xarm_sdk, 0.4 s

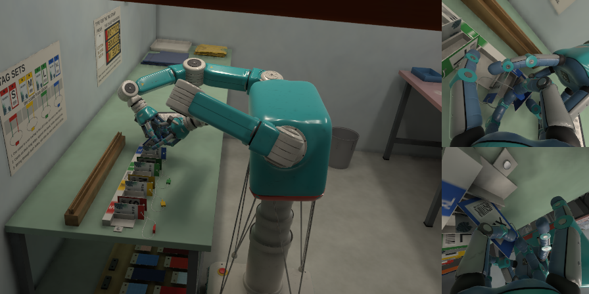R 465 -100 79, -66 23 -72, -75 -8 66, 4, tips 0 -9 111, 76 0 121, 0 8 111, -76 0 122. L 470 -71 82, 82 -3 -58, 57 -3 82, 2, tips 0 8 111, 76 0 121, 0 -8 111, -75 0 122. Base. Camera 227 1302 788, 0 -89 -46, -100 -5 8
right.set_servo_cartesian([465.1, -99.8, 79.2, 137.3, 12.9, -95.8])
right.set_gripper_position(27)
right.move_thumb(0.0, -9.0, 110.7)
right.move_index(75.7, 0.0, 121.4)
right.move_middle(0.0, 8.4, 110.7)
right.move_ring(-75.8, 0.0, 121.9)
left.set_servo_cartesian([470.3, -71.3, 82.0, 125.1, -0.7, 87.6])
left.set_gripper_position(13)
left.move_thumb(0.0, 7.6, 111.2)
left.move_index(75.6, 0.0, 121.5)
left.move_middle(0.0, -7.7, 111.2)
left.move_ring(-75.3, 0.0, 122.2)
base.move(0.0, 0.0, 0.0)

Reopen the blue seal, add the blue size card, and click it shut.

right.set_servo_cartesian([474.2, -104.7, 89.1, 137.2, 12.8, -95.7])
right.set_gripper_position(80)
right.move_thumb(0.0, -11.8, 110.7)
right.move_index(90.5, 0.0, 113.2)
right.move_middle(0.0, 13.0, 111.1)
right.move_ring(-90.3, 0.0, 113.9)
left.set_servo_cartesian([470.6, -70.5, 81.8, 125.1, -0.6, 87.5])
left.set_gripper_position(0)
left.move_thumb(0.0, -4.3, 100.6)
left.move_index(76.3, 0.0, 122.0)
left.move_middle(0.0, 9.8, 95.7)
left.move_ring(-75.2, 0.0, 122.3)
base.move(0.2, 0.0, 0.0)
